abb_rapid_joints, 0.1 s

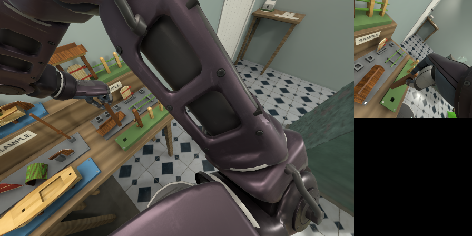R joints 140 -14 -136 87 127 -81 138, 465 31 993, 2 0 -100, 34 -94 1, 3, tips 12 27 104, 13 49 106, 6 37 55, -8 35 49, -18 35 44. Torso joints 573. Base. Camera 113 -37 1285, 50 -30 -81, -51 -86 0
MoveAbsJ [139.6,-14.5,-136.2,87.3,127.1,-80.6,137.8], vmax, fine, tool0;
g_MoveTo 3.4;
Set_thumb [12.5,27.2,104.5];
Set_index [13.1,49.5,105.8];
Set_middle [5.7,36.9,54.7];
Set_ring [-8.1,35.0,48.8];
Set_little [-18.3,34.8,44.1];
Set_torso [573.3];
Set_base [0.0,0.0,0.0];

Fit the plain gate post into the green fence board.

MoveAbsJ [139.3,-14.4,-132.1,94.0,127.3,-80.5,147.4], vmax, fine, tool0;
g_MoveTo 0.0;
Set_thumb [12.7,34.4,102.3];
Set_index [14.2,42.2,103.3];
Set_middle [5.6,36.9,54.5];
Set_ring [-8.1,35.1,48.7];
Set_little [-17.8,34.0,44.5];
Set_base [0.0,0.1,0.0];
